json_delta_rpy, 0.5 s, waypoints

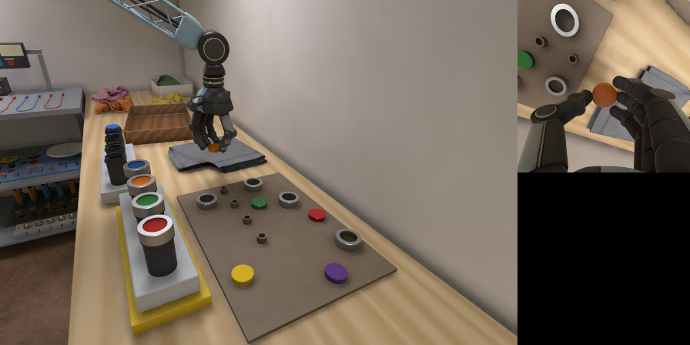R 706 -330 938, 3 4 -100, 50 86 5, 41, tips 0 -31 175, 30 23 177, 0 33 179, -30 23 177. Camera -123 -554 1279, 88 9 -46, 11 -99 2

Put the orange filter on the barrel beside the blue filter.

{"arm": {"position": {"x": 15.5, "y": 186.2, "z": 29.9}, "rotation": {"roll": 0.4, "pitch": 0.1, "yaw": 32.5}, "grip": 0.17, "thumb": {"thumb_x": 0.0, "thumb_y": 7.4, "thumb_z": -1.5}, "index": {"index_x": 0.0, "index_y": -0.5, "index_z": 0.0}, "middle": {"middle_x": 0.0, "middle_y": -11.6, "middle_z": -2.7}, "ring": {"ring_x": 0.0, "ring_y": -0.1, "ring_z": 0.1}}}
